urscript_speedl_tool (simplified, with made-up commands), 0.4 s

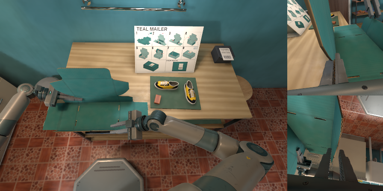R -122 731 178, -78 62 1, 3 6 -100, 20. L -338 774 368, 94 35 3, 3 -1 -100, 2. Base. Camera 830, 4 89 45, 100 -4 0

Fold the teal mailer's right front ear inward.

right: speedl(in_tool([0.088, 0.126, -0.086, -0.05, -0.26, 0.09]), a=5)
right: rq_move(149)
left: speedl(in_tool([0.000, 0.000, 0.000, 0.00, 0.00, 0.00]), a=5)
left: rq_move(253)
set_base([0.000, 0.000, 0.000])
